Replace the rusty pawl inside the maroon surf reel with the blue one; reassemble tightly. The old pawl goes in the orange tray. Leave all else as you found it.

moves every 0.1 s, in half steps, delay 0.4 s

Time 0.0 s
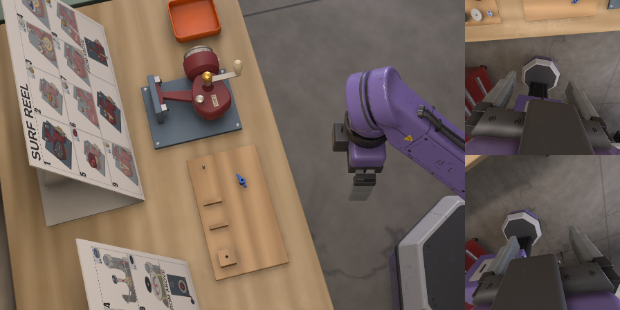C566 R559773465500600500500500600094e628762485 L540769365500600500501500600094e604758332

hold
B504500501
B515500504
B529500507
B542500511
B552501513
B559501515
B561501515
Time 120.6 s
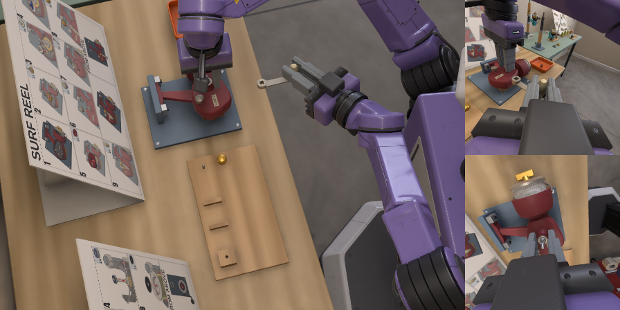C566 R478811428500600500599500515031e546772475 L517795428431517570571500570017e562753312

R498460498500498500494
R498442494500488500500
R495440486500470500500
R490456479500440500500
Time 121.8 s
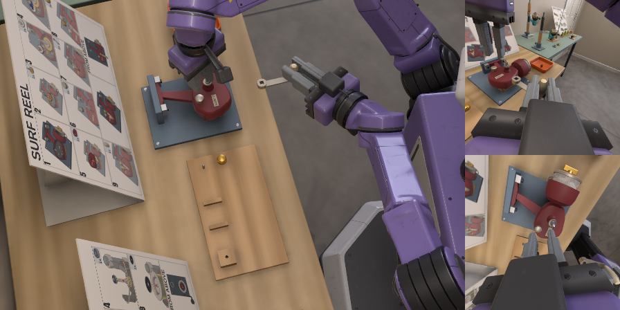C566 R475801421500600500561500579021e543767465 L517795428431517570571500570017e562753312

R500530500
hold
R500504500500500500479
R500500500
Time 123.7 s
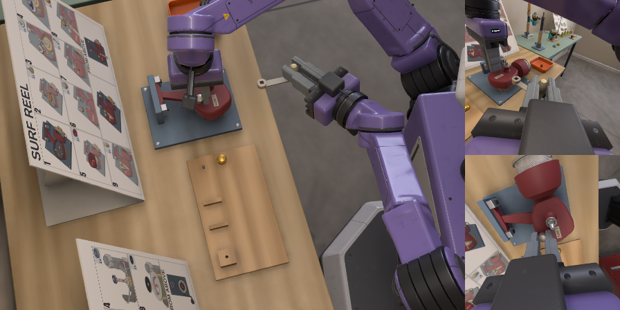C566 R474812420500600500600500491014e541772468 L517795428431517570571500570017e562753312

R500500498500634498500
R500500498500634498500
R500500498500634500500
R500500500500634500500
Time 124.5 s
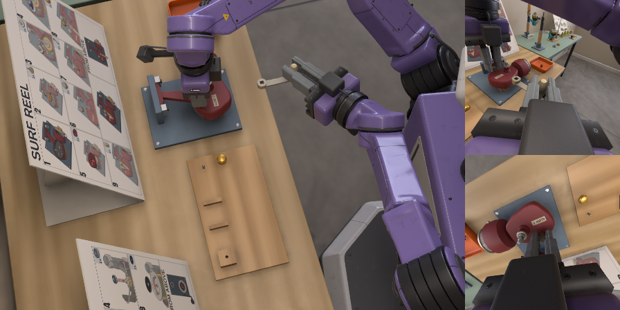C566 R474812420500600500483500401014e541772468 L517795428431517570571500570017e562753312

R500500498500634500500
R500500498500634500500
R500500498500634500500
R500500498500634500500
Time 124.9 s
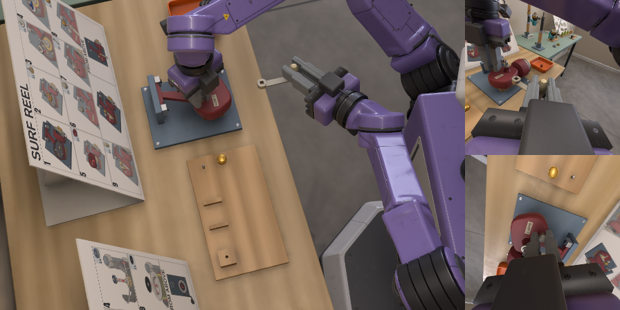C566 R474812420500600500416500445014e540773469 L517795428431517570571500570017e562753312

R500500498500634500500
R500500498500634500500
R500500498500628500500
R500500498500590500500
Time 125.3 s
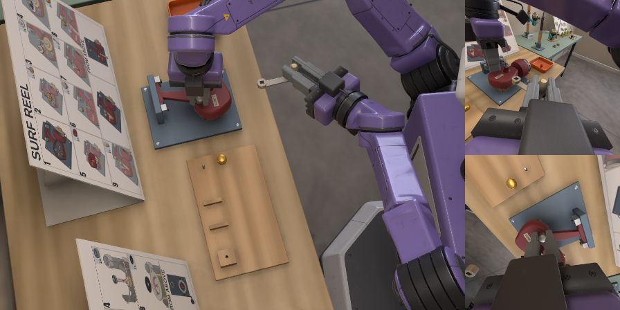C566 R474812420500600500401500514014e540773469 L517795428431517570571500570017e562753312

hold
hold
hold
hold
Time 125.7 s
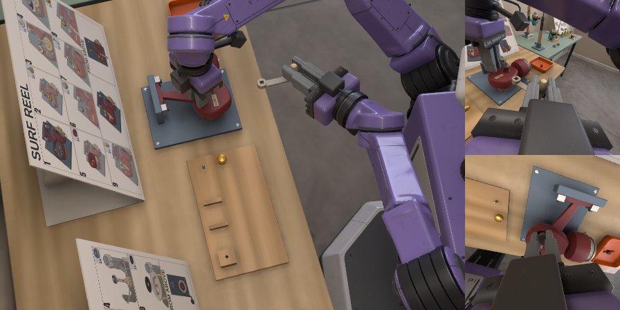C566 R474812420500600500450500587014e540774469 L517795428431517570571500570017e562753312

R500500498500500500515
R500500498500500500507
hold
hold
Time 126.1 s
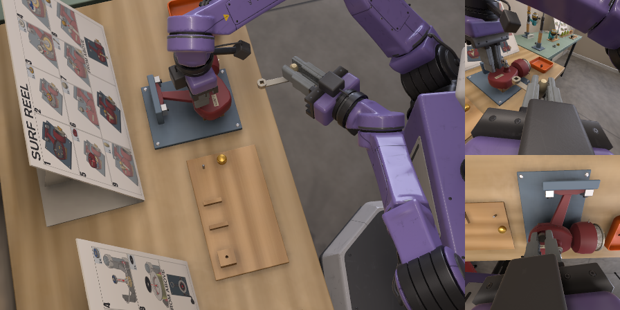C566 R474812420500600500460500592014e540774469 L517795428431517570571500570017e562753312

R500500500498474500500
R500500500498430500500
R500500500500390500500
R500498500500372502500
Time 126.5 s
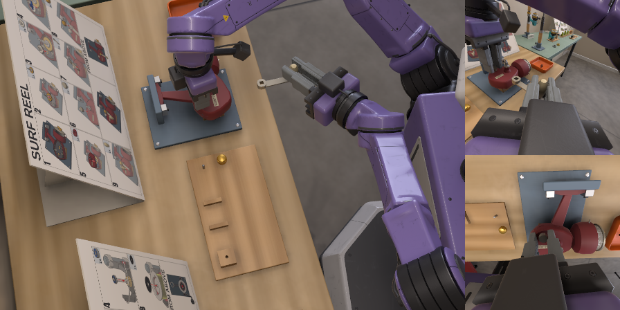C566 R474812420500600500460500592021e539774469 L516795428431517570571500570017e562753312

R502498500500366502500
R502498500500366500500
R502500500500364500500
R500500500500364500500
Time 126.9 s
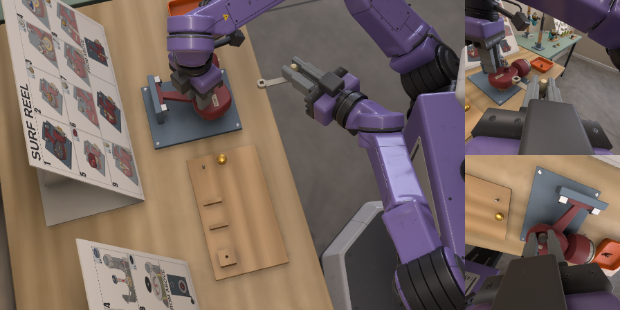C566 R474812420500600500418500558021e540774469 L516795428431517570571500570017e562753312

R500500500500364500500
R500500500500364502500
R500500500500366502500
R500500500500366502500
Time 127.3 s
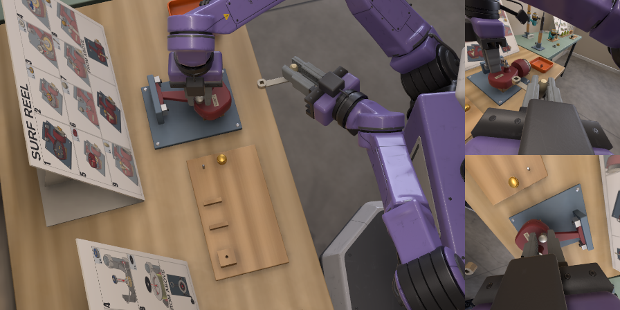C566 R474812420500600499402500479021e540773469 L517795428431517570571500570017e562753312

R500500500500366500500
R500500500500364500500
R500498500500364500500
R500498500500364502500
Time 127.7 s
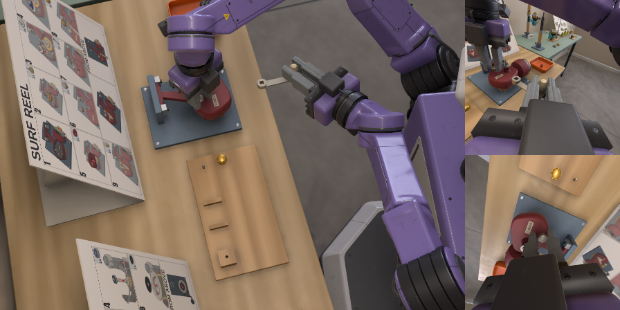C566 R474812420500600500450500414021e541773469 L517795428431517570571500570017e562753312

R500498500500364502500
R500500500500364500500
R500500500500366500500
R500500498500366500500
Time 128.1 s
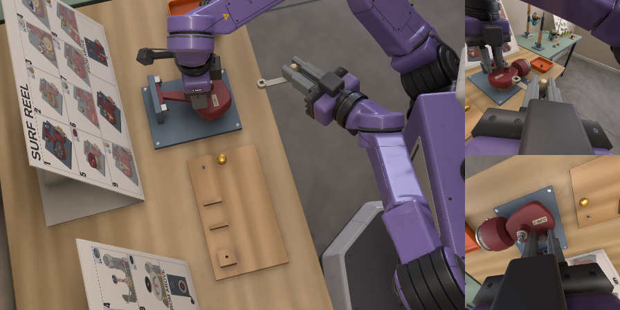C566 R474812420500600500530500405021e541772468 L517795428431517570571500570017e562753312

R500500500500366500500
R500500500500364500500
R500500500500364500500
R500500500500364500500
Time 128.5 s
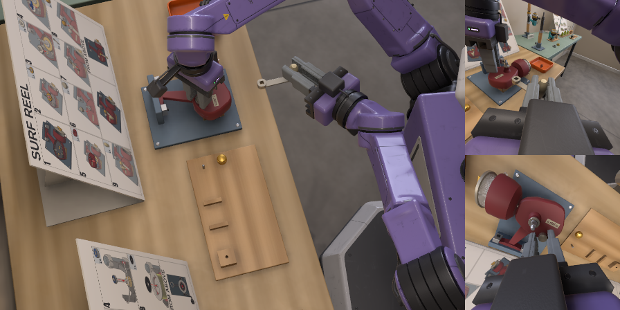C566 R474812420500600500591500458021e541772468 L517795428431517570571500570017e562753312

R500500500500364500500
R500500500500366500500
R500498500500390500500
R500498500500434500500
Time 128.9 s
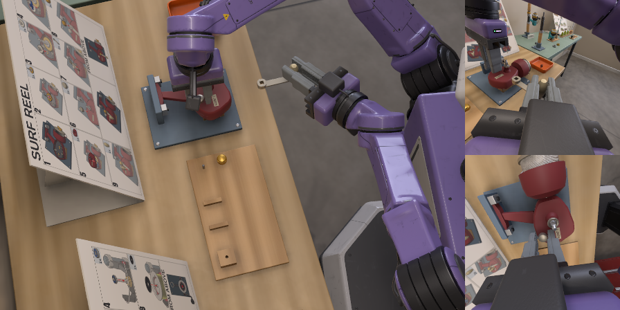C566 R474812420500600500596500529021e541771468 L517795428431517570571500570017e562753312

hold
hold
hold
hold
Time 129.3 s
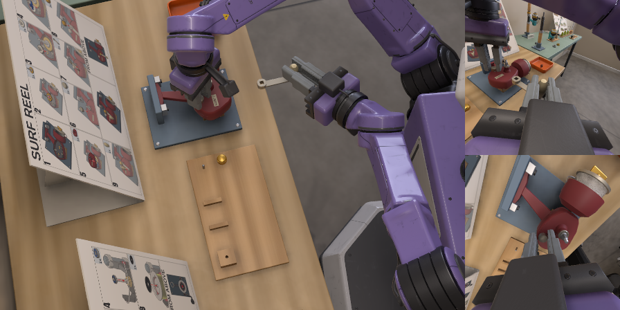C566 R474812420500600500547500588021e541771468 L517795428431517570571500570017e562753312

R502500498500500500479
hold
hold
hold
R500500498500524500500
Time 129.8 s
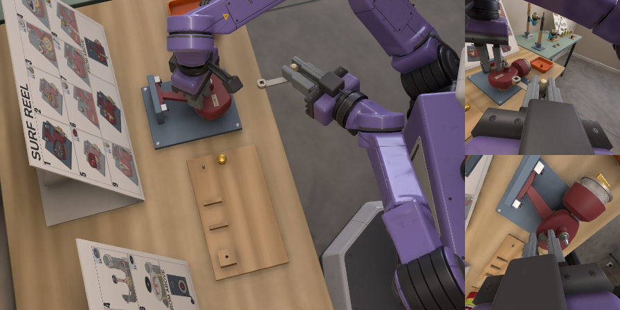C566 R474812420500600500545500589018e541771468 L517795428431517570571500570017e562753312

R500500498500568500500
R500500498500610500500
R500500498500630500500
R500500498500634500500
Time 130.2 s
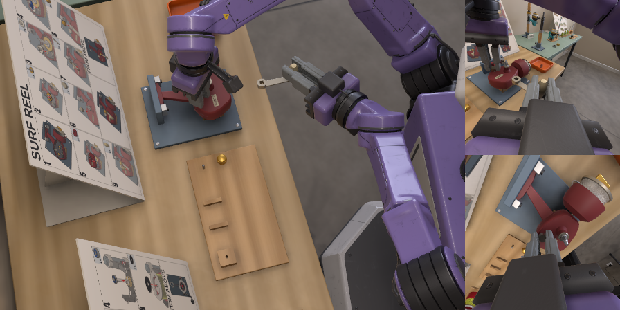C566 R474812420500600500547500588014e541771468 L517795428431517570571500570017e562753312

R500500498500634500500
R500500498500636500500
R500500498500636500500
R500500498500636500500
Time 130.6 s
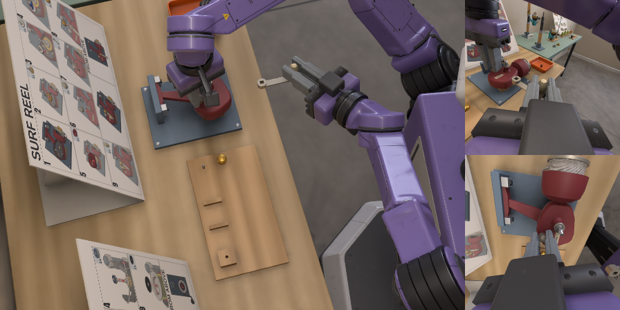C566 R474812420500600500594500535014e541771468 L517795428431517570571500570017e562753312

R500500498500636500500
R500500498500636500500
R500500498500636500500
R500500498500636500500
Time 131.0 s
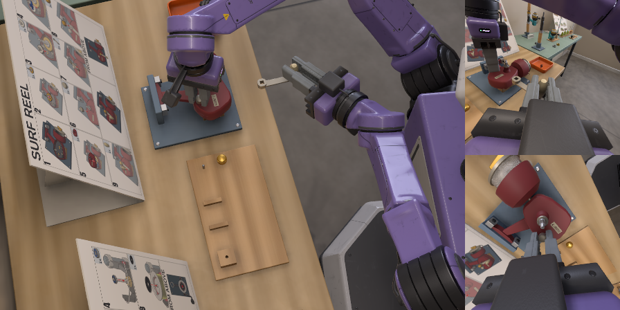C566 R474812420500600500593500464014e541771468 L517795428431517570571500570017e562753312

R500500498500636500500
R500500498500636500500
R500500498500636500500
R500500498500634500500
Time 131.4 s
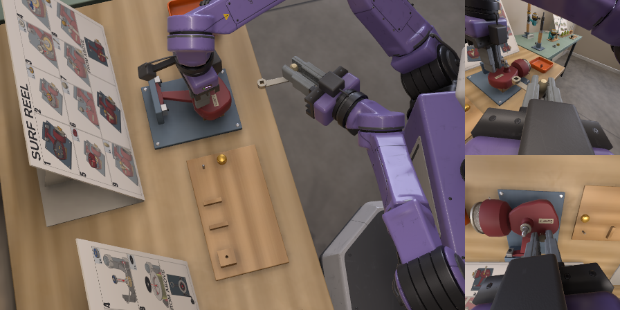C566 R474812420500600500526500404014e541772468 L517795428431517570571500570017e562753312

R500500498500634500500
R500500500500636500500
R500500500500636500500
R500500500500636500500
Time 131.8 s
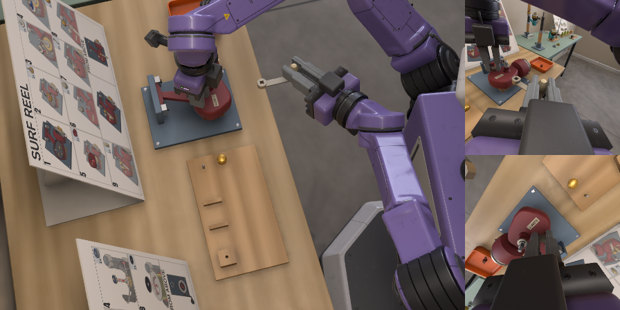C566 R474812420500600500455500411014e541772469 L517795428431517570571500570017e562753312

R500500500500636500500
R500500500500636500500
R500500500500634500500
R500500500498634500500
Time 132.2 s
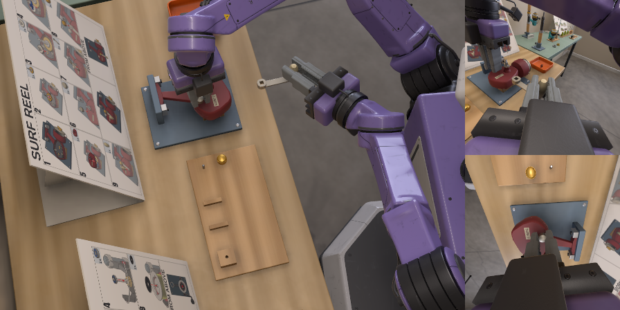C566 R474812420500600500401500483014e540773469 L516795428431517570571500570017e562753312

R500500500498636500500
R500500500500612500500
R500500500500566500500
R500500500500526500500
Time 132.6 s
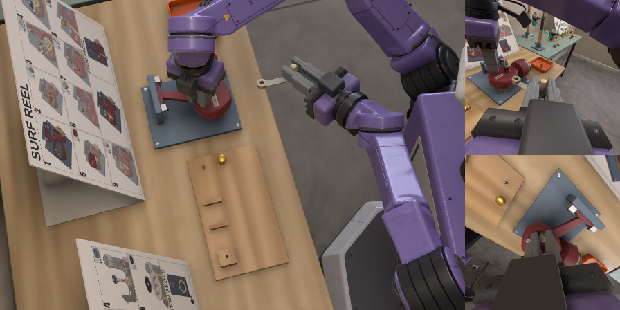C566 R474812420500600500421500561014e540774469 L517795428431517570571500570017e562753312

hold
hold
hold
R500500500500500500514
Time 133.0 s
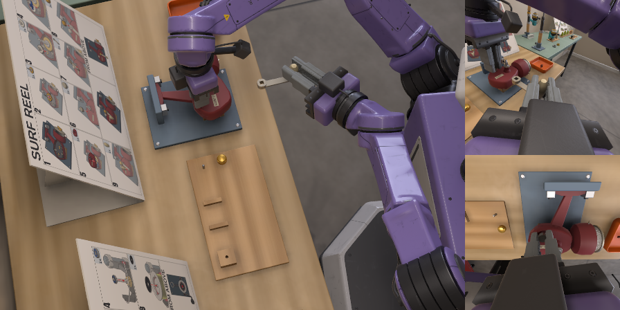C566 R474812420500600500460500592014e540774469 L517795428431517570571500570017e562753312

R500500500500500500507
hold
hold
R502500498500474500500
R502500498500430500500
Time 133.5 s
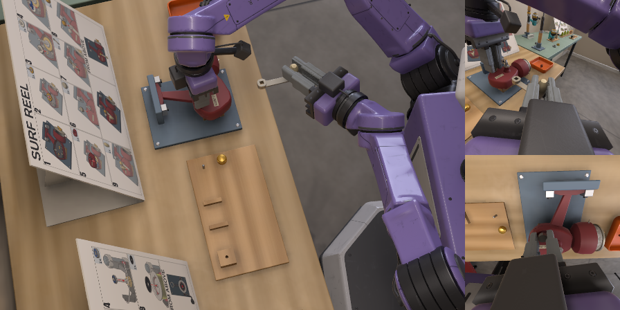C566 R474812420500600500460500592028e540774469 L517795428431517570571500570017e562753312

R500500500500392500500
R500500500500372500500
R500500500500366500500
R500500500500364500500
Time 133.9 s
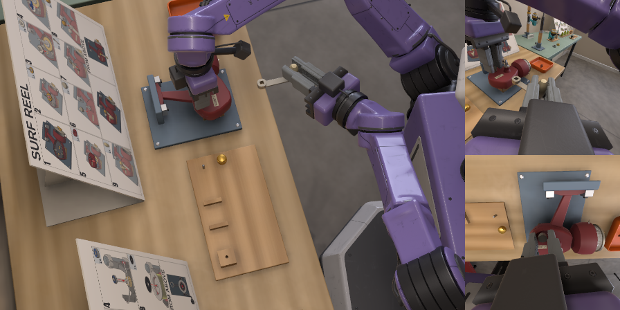C566 R474812420500600500453500588021e540774469 L517795428431517570571500570017e562753312

R500500500500364500500
R500498500500364500500
R500498500500364500500
R500500500500364500500
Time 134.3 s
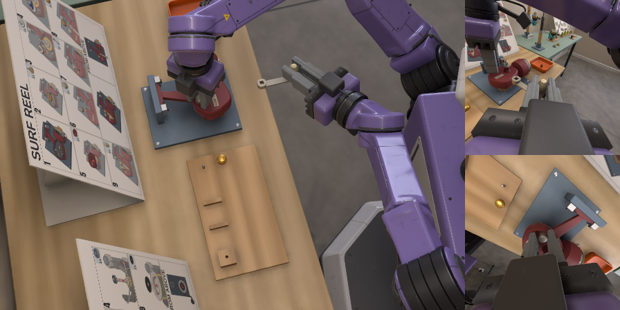C566 R474812420500600500405500530021e540773469 L517795428431517570571500570017e562753312

R500500500500366502500
R500500500500366502500
R502500500500364502500
R502500500500364500500
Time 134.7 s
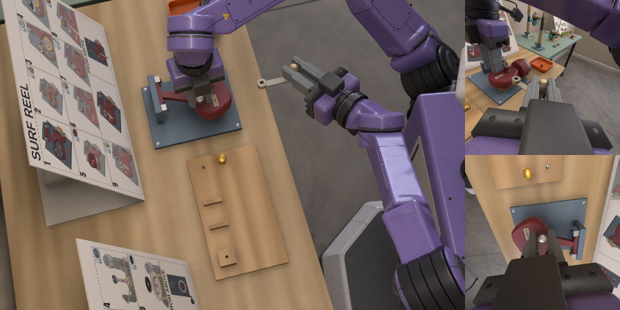C566 R474812420500600500414500450021e540773469 L517795428431517570571500570017e562753312

R500500498500364500500
R500498498500366500500
R500498500500364500500
R500500500500364500500
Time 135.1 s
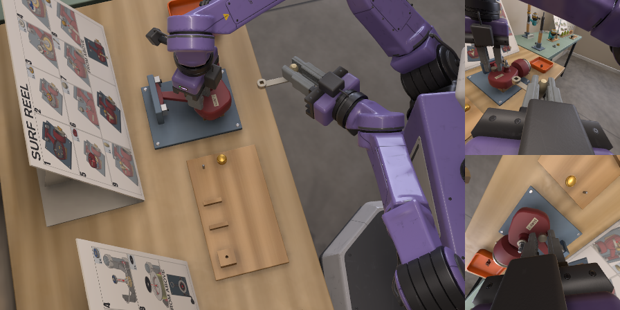C566 R474812420500600500479500402021e541772469 L517795428431517570571500570017e562753312

R500500500500364500500
R500500500500366500500
R500500500500366500500
R500500500500364500500
